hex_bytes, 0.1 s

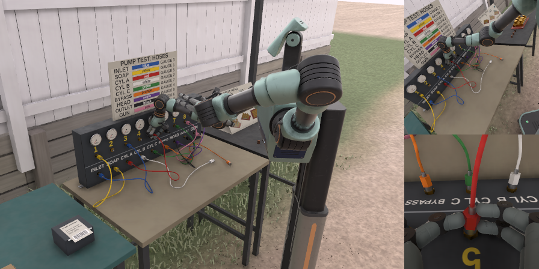R -242 823 1749, -21 96 18, -64 0 -77, 12, tips 0 -16 129, 12 13 130, -12 13 130. L 26 428 1135, -2 34 94, 91 40 -12, 126, tips 0 102 126, 12 -103 129, -12 -103 129. Base. Camera 981, 1 42 91, 100 -3 0

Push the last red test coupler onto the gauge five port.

8188007F9800800800FFE800800800800800800800800800800800800800800800000800800800800800800800800800800800800
